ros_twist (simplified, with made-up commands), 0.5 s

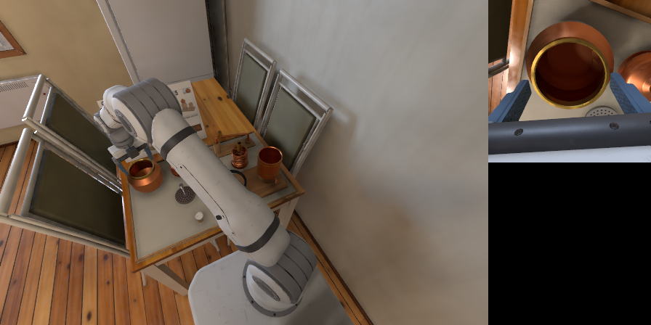R 649 285 139, 0 0 -100, 39 -92 0, 98. Camera -6 118 772, 58 -27 -77, -42 -91 0

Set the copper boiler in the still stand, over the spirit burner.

twist: {linear: {x: 0.001, y: -0.002, z: -0.024}, angular: {x: 0.00, y: 0.00, z: 0.00}}
gripper: {position: 0.110}
